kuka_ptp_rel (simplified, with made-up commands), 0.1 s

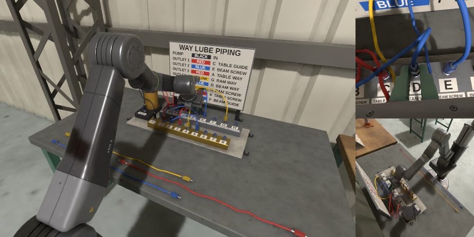R joints -9 50 63 -6 30 9, 810 37 884, 60 4 -80, 6 -100 0, 13. Torso joints 350. Base. Camera 27 -307 1356, 74 42 -53, 49 -87 0

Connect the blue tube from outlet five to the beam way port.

PTP_REL {A1 0.00, A2 0.23, A3 0.06, A4 -0.05, A5 -0.28, A6 0.06}
GRIP(0.2)
